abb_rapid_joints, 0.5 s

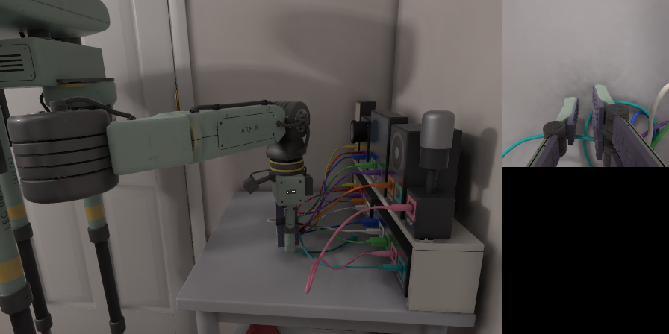R joints 64 93 -89 121 93 -88 46, 644 -27 34, 1 0 -100, -19 98 0, 14. Torso joints 606. Base. Camera 659 -620 350, -14 96 -26, 99 13 -4
MoveAbsJ [64.4,93.1,-89.3,120.8,92.6,-88.5,45.6], vmax, fine, tool0;
g_MoveTo 14.0;
Set_torso [606.3];
Set_base [0.0,0.0,0.0];

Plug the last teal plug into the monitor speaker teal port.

MoveAbsJ [57.7,91.4,-90.6,110.8,90.6,-88.3,42.2], vmax, fine, tool0;
Set_base [0.1,0.0,0.0];
